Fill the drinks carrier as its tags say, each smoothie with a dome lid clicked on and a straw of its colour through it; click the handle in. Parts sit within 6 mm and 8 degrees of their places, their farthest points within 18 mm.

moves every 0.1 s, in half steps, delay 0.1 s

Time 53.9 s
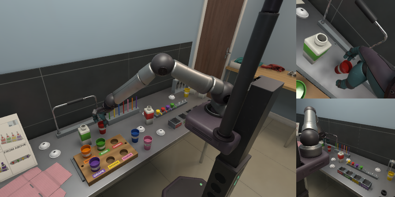C531 R433676466501600500422501563069t515505624i524588625m506589625r490540566l479539560e519564432

R491512554
R497506530
R501500516
R502498504
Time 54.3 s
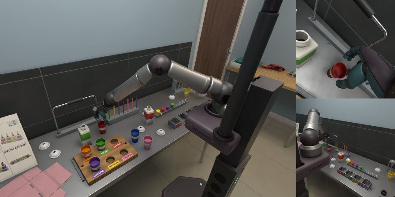C531 R432678473501600500423501564069t515505624i524588625m506589625r491540566l479539560e518567438

hold
hold
R504514501
R504532501
R504548501
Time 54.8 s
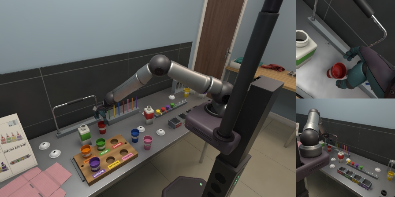C531 R432679473501600500423500564069t515505624i524588625m506589625r491540566l479539560e517568438

R504554501
R503546500
R503536500
R503522500
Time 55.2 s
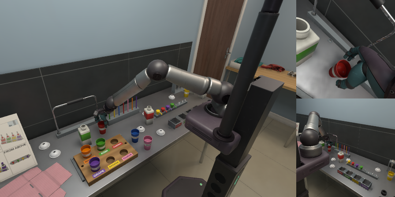C531 R432687474501600500423500564069t515505624i524588625m506589625r491540566l479539560e515575437

hold
hold
hold
hold
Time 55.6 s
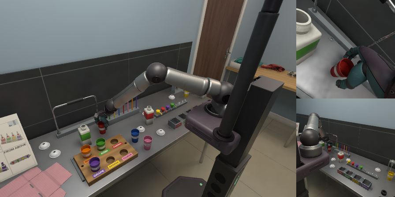C531 R432690474501600500423500564069t515505624i524588625m506589625r491540566l479539560e515576437

Rt500505500i500495500m500495500
hold
Rt500505500i500495500m500495500
Rt500505500i500495500m500495500
Ri500495500m500495500
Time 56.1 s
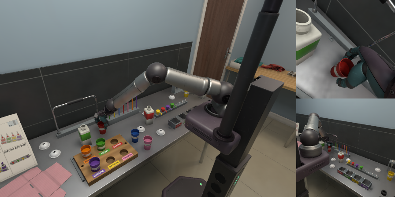C531 R432690474501600500423500564057t516510624i524582625m506583625r491540566l479539560e515576437

Rt499504500i500495500m500495500
Rt499504500i500495500m500495500
Rt500504500i500495500m500495500
Rt500504500i500495500m500495500
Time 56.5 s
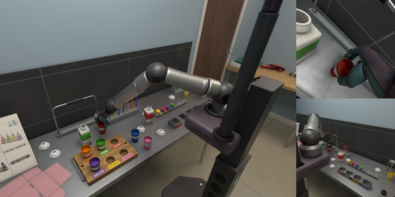C531 R432690474501600500423500564047t515514624i524576625m506576625r491540566l479539560e515576437

Rt500501500i499500500m500499500
Rt500505499i499499499m500499499r500500499l500501499
Rt501508499i499497499m500498499r500500497l501500497
R504490498m500497499l501500497
R504476498i500496500m500496499r500500497l501500497
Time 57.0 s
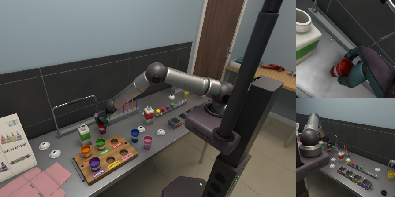C531 R432690474501600500423500564045t515515624i523576625m506576625r491540564l479539557e515576437

R510460490r500500497l500500497
R521450479499502502500
R538446461500506500500t500507500r500500497l500501498
R554446443500512500500
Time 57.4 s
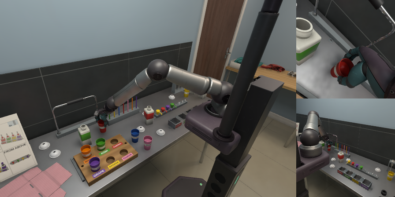C531 R434683471500600500424500565045t515515624i524576625m506575625r491540561l479539554e517569433

R569448427500516500500
R579452417500518500500t500507499r499501498l500501499
R582460414501518498500
R579472417501518498500
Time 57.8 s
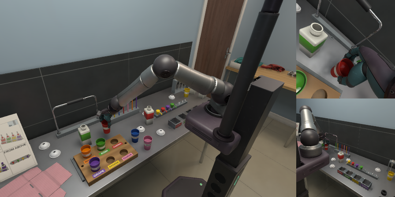C531 R446675458500600500430500572045t515515624i524576625m506576625r490541558l479541553e524559417

R570486425501516498500
R559500440r500502499l500500499
R544512456
R529522472498502499500
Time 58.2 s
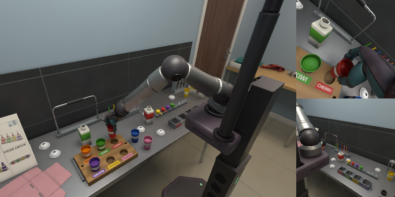C531 R455674447500600500435500576045t515515624i524576625m506576625r490542557l478541552e530557404

R517522485
hold
hold
hold
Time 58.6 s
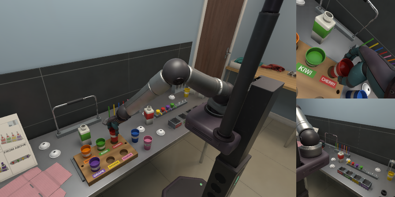C531 R457678445501600500436501577045t515515624i524576625m506576625r490542557l478541552e530559402

hold
R500508500
R500518500
R500528500
R502530501
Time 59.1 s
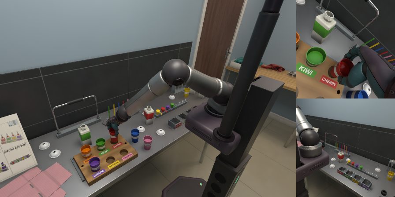C531 R457679445501600500436501577045t515515624i524576625m506576625r490542557l478541552e529561401

R502530501
R503530500
R503528500
R503524500
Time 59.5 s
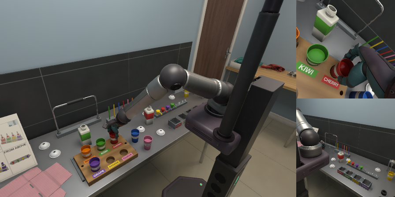C531 R457685445501600500436501576045t515515624i524576625m506576625r490542557l478541552e527565400

R503516500
hold
hold
hold
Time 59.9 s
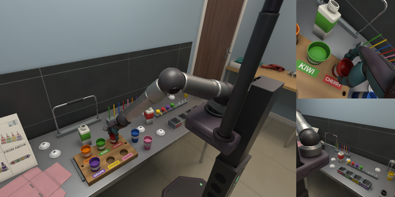C531 R457688445501600500436501577045t515515624i524576625m506576625r490542557l478541552e526568400

hold
Rt500504500i500498500m500498500
R503496500t499500500i500499500m500499500
Rt500498500i500502500m500502500
R503490500t500496500i500505500m500504500
R503474500t501490500i500512500m500512500r500500502l500500502e505478509
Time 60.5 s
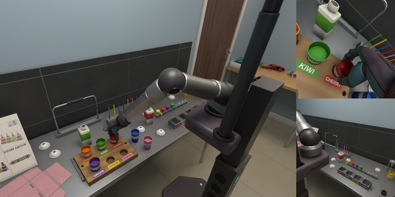C531 R457687445501600500436501577048t514513624i524577625m506577625r490542557l478541552e527567400

R504456501i500511500m500511500l500500503e510464513
R506436505t500494500r500497504l500499503e518446519
R510422510t500499500r500497504l501498503e524436521
R518418519r500498504l501498503e527432524
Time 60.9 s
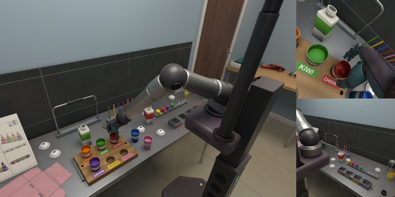C531 R457680446501600500436501576069t515504625i524588625m506588625r490541561l478540555e529560402

R523422526l501499503e529432525
R532432534r500500502e529438525
R538440542r500500502l500500502e528444526
R547448551500502500500e528448526
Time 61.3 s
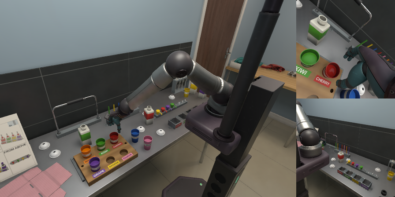C531 R461668450501600500436501576068t515505625i524589625m506588625r490539564l479539558e534549406

R555456560500504500500r500501501e526452528
R563464569501506498500r500501501e522460530
R570474579501508498500
R580484589501510498500
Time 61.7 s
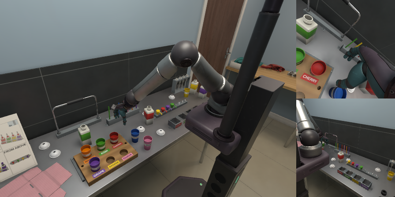C531 R469661460501600500437501578068t515505625i524589625m506588625r490540566l478539559e538542411

R588492598501512498500
R593496605501514496500
R597498607501516496500
R597500610501518496500
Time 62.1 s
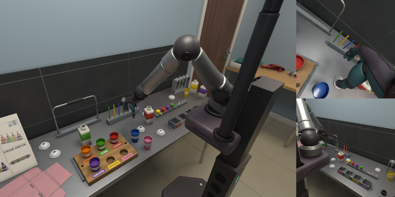C531 R483660475502600500443501582068t515505625i524589625m506588625r490540566l478539559e539538417

R597500610502518497500
R597500610502518497500
R597500610502518497500
R598502608501518496500
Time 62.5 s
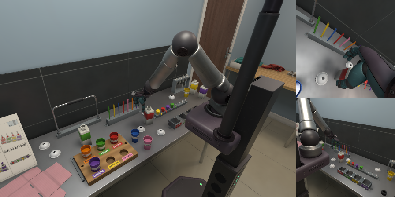C531 R499660493505600501451502587068t515505625i524589625m506588625r490540566l478539559e538537426

R598502608501518496500
R598500608502518497500
R597500610502518497500
R597500610502518497500
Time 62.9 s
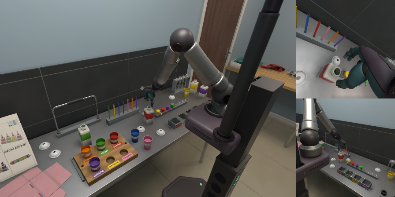C531 R514661511507600501460502592068t515505625i524589625m506588625r490540566l478539559e537537438

R598502608501518496500e504506589
R598500608502518497500e509506590
R598500608502518497500e515508592
R597500610502518497500e524506600
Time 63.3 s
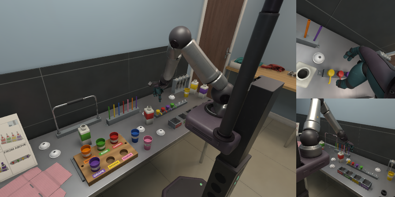C531 R530661529509600501470502595068t515505625i524589625m506588625r490540566l478539559e539537454

R597502610501516496500e533506601
R597502610501516496500e540506602
R598500608502518497500e549506601
R598500608502518497500e559506601
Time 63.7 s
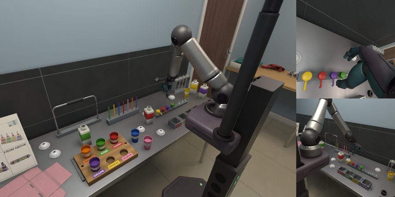C531 R546662547511599500479502598068t515505625i524589625m506588625r490540566l478539559e545538471

R598500608502518497500
R597500610502518497500
R597500610502518497500
R597500610502518497500
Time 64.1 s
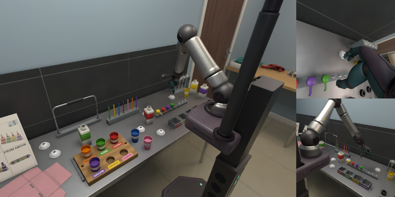C531 R561662565513599500489502599068t515505625i524589625m506588625r490540566l478539559e558540487

R597500610502518497500
R598500608502516497500
R597500607502516497500
R595504606502516497500
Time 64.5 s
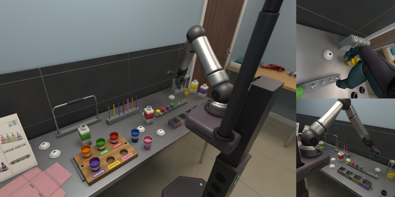C531 R577662583515599499499501600068t515505625i524589625m506588625r490540566l478539559e575543500

R592508604502514497500
R587514597501512498500e592556561
R578520588501508498500e587562554
R568528575
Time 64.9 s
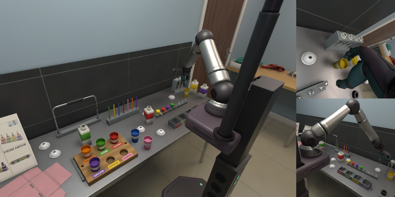C531 R592664599517599498507501600068t515505625i524589625m506588625r490540566l478539559e590552510

R558536562
R545546550503502500500
R535552537
R522552524
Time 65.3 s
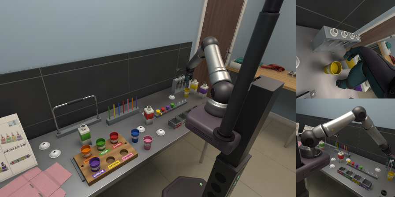C531 R602670610517598498509500600068t515505625i524589625m506588625r490540566l478539559e598562517

R513544513
R505528504
R501514498500500500500
hold
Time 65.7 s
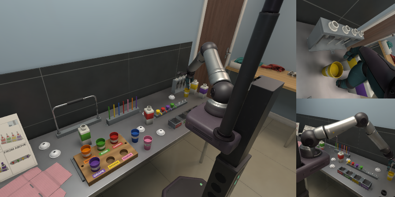C531 R604678613517598499509500600068t515505625i524589625m506588625r490540566l478539559e598568519

hold
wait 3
R498498496
hold
hold
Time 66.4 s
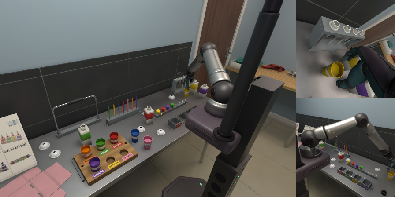C531 R604678612517599498509500600068t515505625i524589625m506588625r490540566l478539559e598568519

hold
hold
R498514496
R498532496
R498550496
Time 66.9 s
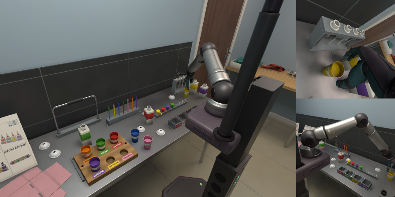C531 R603680612517598498509500600068t515505625i524589625m506588625r490540566l478539559e598569519

R500552497
R501548496
R500536497
R500522497
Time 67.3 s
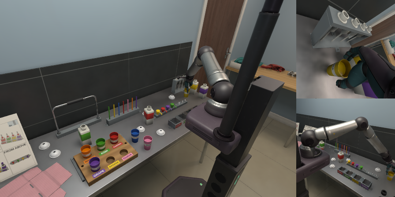C531 R603688612517599498509500600068t515505625i524589625m506588625r490540566l478539559e596575521

hold
hold
R500498497
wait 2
Rt500504500i500495500m500495500
hold
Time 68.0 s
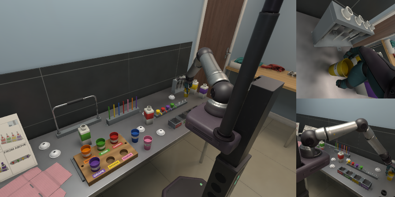C531 R603690612517598498509500600068t515505625i524589625m506588625r490540566l478539559e595576521

Rt500504500i500495500m500495500
Rt500504500i500495500m500495500
Rt500504500i500495500m500495500
Rt500504500i500495500m500495500
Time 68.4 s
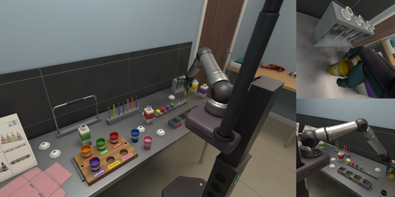C531 R603690612517598498509500600056t515510625i524581625m506581625r490540566l478539559e595576521

Rt500504500i500495500m500495500
Rt500504500i500495500m500495500
Rt500504500i500495500m500495500
Rt500499500i500495500m500499500
